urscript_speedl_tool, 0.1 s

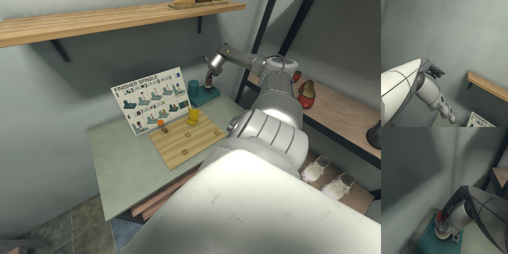R 139 500 893, -35 84 42, 76 0 65, 15, tips 15 29 134, 16 72 135, 7 47 78, -11 44 69. L -424 113 109, 8 43 90, 95 23 -20, 104, tips 9 10 133, 25 -112 135, 6 -113 135, -11 -113 131. Base. Head -53 50. Camera 675, 0 77 63, 100 0 0

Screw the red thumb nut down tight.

speedl(in_tool([0.006, -0.002, -0.005, -0.04, -0.01, 0.08]), a=5) # right
rq_move(255) # right
set_thumb([0.001, 0.016, -0.003]) # right
set_index([0.002, -0.017, -0.003]) # right
set_middle([0.000, 0.000, 0.000]) # right
set_ring([0.000, 0.000, -0.016]) # right
speedl(in_tool([0.000, 0.000, 0.000, 0.00, 0.00, 0.00]), a=5) # left
rq_move(0) # left
set_thumb([0.000, 0.000, 0.000]) # left
set_index([0.000, 0.000, 0.000]) # left
set_middle([0.000, 0.000, 0.000]) # left
set_ring([0.000, 0.000, 0.000]) # left
set_base([0.000, 0.000, 0.00])
set_head([0.00, 0.00])
